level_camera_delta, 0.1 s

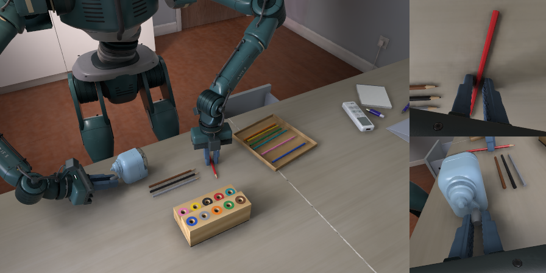R -259 734 667, 76 42 50, 55 1 -84, 13. L 20 750 767, 2 100 0, 97 -2 23, 15. Base. Camera 762, 0 65 76, 100 0 0

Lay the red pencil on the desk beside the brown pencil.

R500500500500500500499 L499501500500500500501 B500500500
